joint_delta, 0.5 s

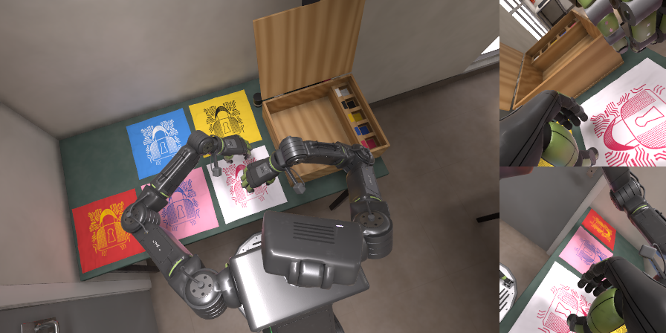R joints 51 25 -46 130 76 -92 -5, 307 -10 180, 1 0 -100, 0 100 0, 42, tips 15 18 125, 21 75 126, 4 75 125, -12 76 122, -27 78 109. L joints 66 31 -72 94 91 -65 -34, 454 24 95, -1 0 -100, -1 100 0, 42, tips 15 -18 124, 21 -75 125, 4 -75 125, -12 -76 122, -28 -78 109. Torso joints 412. Base. Camera 43 82 1194, 32 -8 -95, -32 -95 -3

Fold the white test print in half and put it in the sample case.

R423484415460391575428501t500500500i500500500m500500500r500500500l500500500 L483495494488489514487501t500500500i500500500m500501500r500500500l500500500 B500500500
